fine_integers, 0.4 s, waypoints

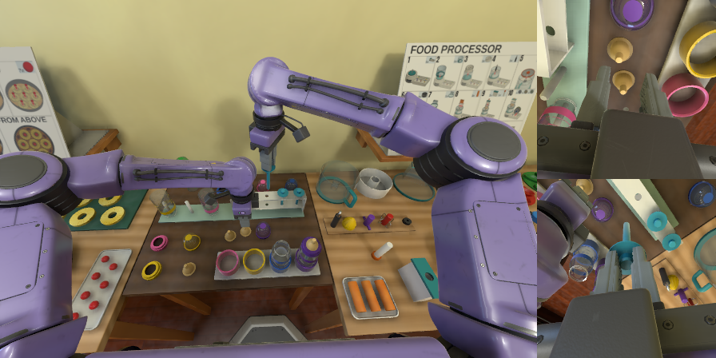R 504 -15 300, 1 0 -100, 87 -49 1, 15. L 439 63 116, -1 2 -100, -100 -1 0, 34. Base. Camera 130 -1 641, 68 -2 -74, -4 -100 0
50351,-1471,29973,27081,15882,135,1494,43947,6313,11570,-22319,21994,237,3438,0,0,0

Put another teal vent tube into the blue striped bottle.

38252,-4043,32973,27142,15905,51,1103,44789,7484,7770,-22338,22015,32,3438,15,1,10
